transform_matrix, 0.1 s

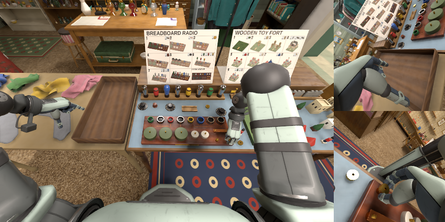R 392 -304 812, 0 0 -100, -98 20 0, 20, tips 12 21 105, 20 54 105, 5 53 105, -8 34 55. L 402 387 975, 0 0 -100, -86 50 0, 61, tips 12 11 103, 13 -89 104, 5 -36 62, -9 -34 55. Base. Camera 126 2 1397, 59 1 -80, 2 -100 0
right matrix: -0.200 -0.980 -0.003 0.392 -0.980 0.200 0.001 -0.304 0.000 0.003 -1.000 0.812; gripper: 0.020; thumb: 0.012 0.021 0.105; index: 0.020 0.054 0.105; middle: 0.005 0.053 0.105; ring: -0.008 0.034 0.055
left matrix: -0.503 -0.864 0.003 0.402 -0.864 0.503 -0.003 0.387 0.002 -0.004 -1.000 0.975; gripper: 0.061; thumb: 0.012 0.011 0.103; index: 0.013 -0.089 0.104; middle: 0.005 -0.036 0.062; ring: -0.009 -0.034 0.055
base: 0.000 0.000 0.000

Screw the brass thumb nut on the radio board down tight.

right matrix: -0.235 -0.972 -0.004 0.392 -0.972 0.234 0.001 -0.304 0.000 0.004 -1.000 0.812; gripper: 0.003; thumb: 0.015 0.042 0.099; index: 0.019 0.047 0.103; middle: 0.005 0.047 0.102; ring: -0.008 0.034 0.053
left matrix: -0.503 -0.864 0.003 0.402 -0.864 0.503 -0.003 0.386 0.001 -0.004 -1.000 0.975; index: 0.013 -0.090 0.104
